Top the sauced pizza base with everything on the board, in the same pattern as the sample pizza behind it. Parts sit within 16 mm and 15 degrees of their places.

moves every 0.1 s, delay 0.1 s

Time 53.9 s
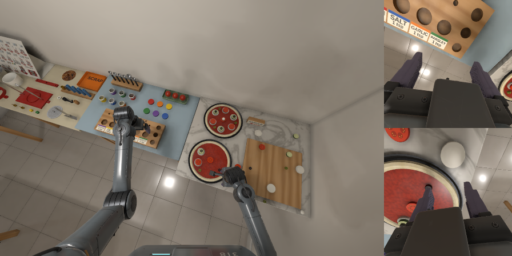C569 R555726260498600500496500400059e570648173 L429701326500600500600500499094e439651236 E500568

R531511488500506498500
R521512492500504499500
R510511495
R503507499
R502502500500500499500
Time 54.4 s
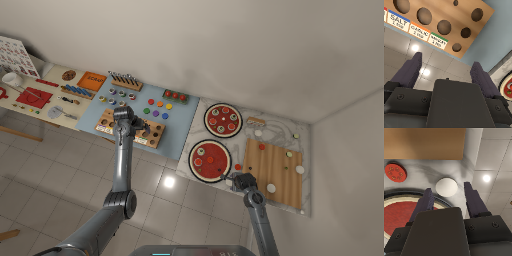C569 R565732256499600500490500400059e570647170 L429701326500600500600500499094e439651236 E500568

hold
hold
R498504501500505500500
R496507502500509500500
R496507503500510500500
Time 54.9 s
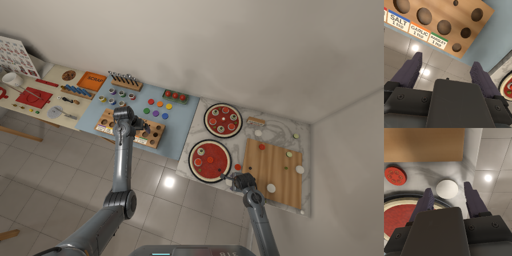C569 R564734256500600500481500402059e570647171 L429701326500600500600500499094e439651236 E500568

R497508502500509500500
R498510501500506500500
R499510500500502500489
R500507500
R500505500
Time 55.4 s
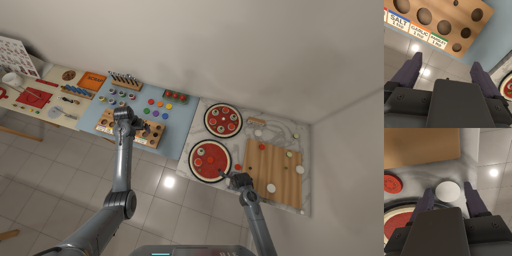C569 R563738256500600500474500403059e570648173 L429701326500600500600500499094e439651236 E500568

hold
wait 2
R500500500
hold
hold
R499492501
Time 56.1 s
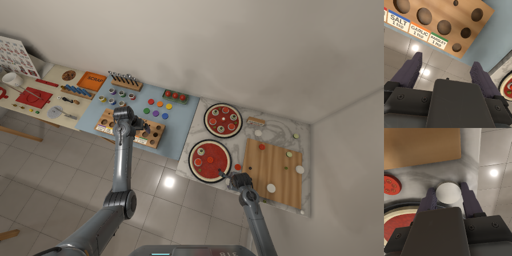C569 R563739257500600500474500403048e570648173 L429701326500600500600500499094e439651236 E500568

R496483502500498500500
R488479505500491500500
R481480508500484500500
R475483511500481500500
R472488512500481500500
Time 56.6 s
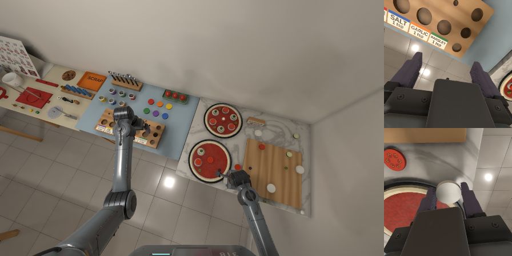C569 R555729260500600500495500400048e573649175 L429701326500600500600500499094e439651236 E500568

R470492513499482500500
R469495513499481500500
R469497513500481500500
R469500513500482500500
R470505513500482500500
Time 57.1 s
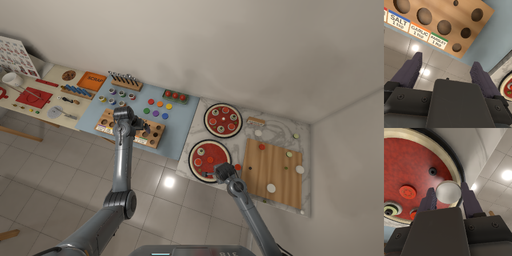C569 R539726267501600500530499405048e576653188 L429701326500600500600500499094e439651236 E500568

R472508512500482501500
R480511509500487501500
R488512505500492501500
R495507502500496500500
R498502500
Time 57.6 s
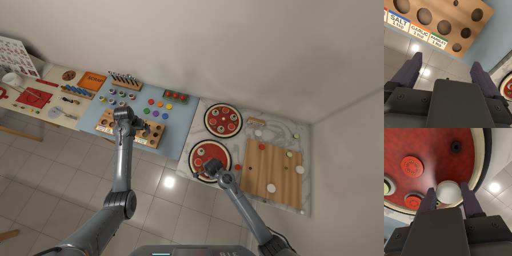C569 R529732271500600500550500413048e575654197 L429701326500600500600500499094e439651236 E500568

hold
hold
R500507500500492501500e504500505
R500513500500486501500
R501512500500490500500
R500508499500496500506
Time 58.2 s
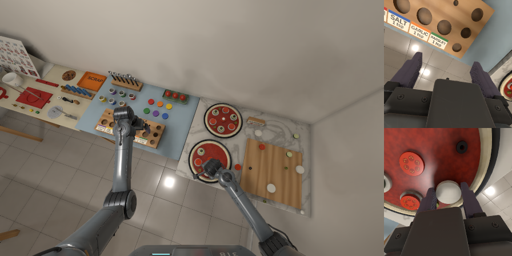C569 R529735272500600500560500420048e577654200 L429701326500600500600500499094e439651236 E500568

hold
hold
R500500500
hold
hold
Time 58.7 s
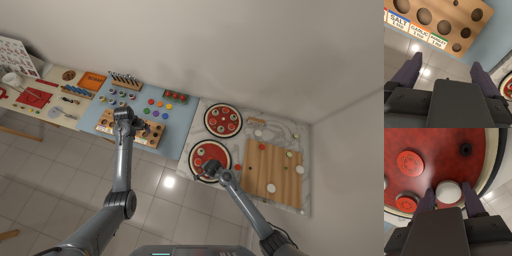C569 R529737271500600500562500421054e577654200 L429701326500600500600500499094e439651236 E500568

hold
hold
R501492500
R504484500500501500472
R516481501500504500500
R532483501500508500500
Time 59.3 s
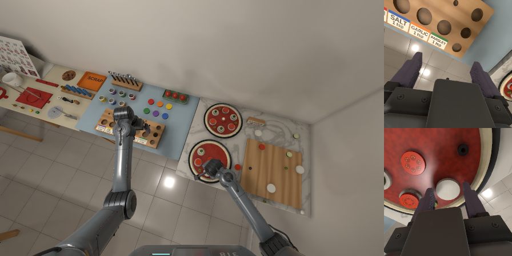C569 R532731271500600500559500420054e576654196 L429701326500600500600500499094e439651236 E500568

R544486502500510500500
R549489502500511500500
R551492502500511500500
R553494502500511499500
R552495503500511499500
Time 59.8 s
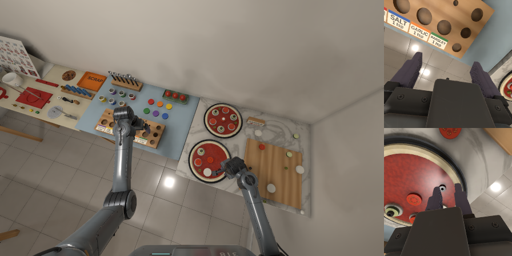C569 R559725272499600500542500409026e570653185 L429701326500600500600500499094e439651236 E500568

R553496503500511499500
R552496503500511500500
R552497503500511500500
R552498502500511499500
R553498502500511499500
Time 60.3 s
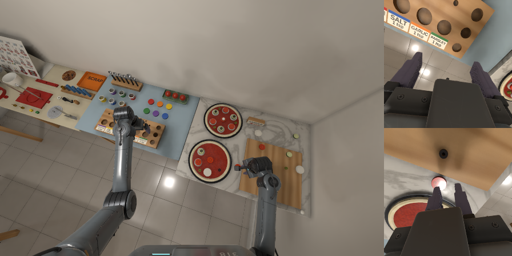C569 R588723273499600500522500402026e560654190 L429701326500600500600500499094e439651236 E500568

R553499503500511499500
R552500503500511499500
R553500503500511499500
R553500502500510500500e520502526
R552501503500510500500
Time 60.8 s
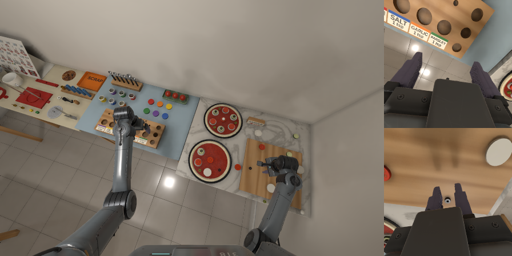C569 R620724274499600500499500400026e565655204 L429701326500600500600500499094e439651236 E500568

R553502503500511499500
R552503502500511499500
R550504501500511500500
R544506502500510500500
R537507502500508499500
